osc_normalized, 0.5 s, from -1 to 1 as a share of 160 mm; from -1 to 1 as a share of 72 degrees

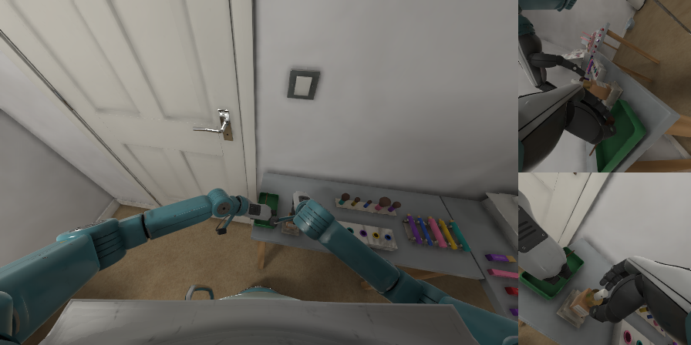R 386 -122 120, 0 0 -100, 98 -19 0, 43, tips 14 18 124, 21 76 126, 4 76 125. L 411 -16 51, 37 -19 -91, 16 98 -14, 9, tips 15 -33 124, 21 -57 125, 4 -57 125. Base. Camera 119 1 677, 63 1 -78, 1 -100 0

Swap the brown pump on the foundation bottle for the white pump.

[0.006, -0.321, 0.300, 0.002, -0.004, 0.090, 0.08, 0.000, 0.000, 0.000, 0.000, 0.000, 0.000, 0.000, 0.000, 0.000, -0.002, -0.030, -0.108, 0.092, -0.020, 0.005, 1.00, 0.000, 0.000, 0.000, 0.000, 0.000, 0.000, 0.000, 0.000, 0.000, 0.000, 0.000, 0.000]
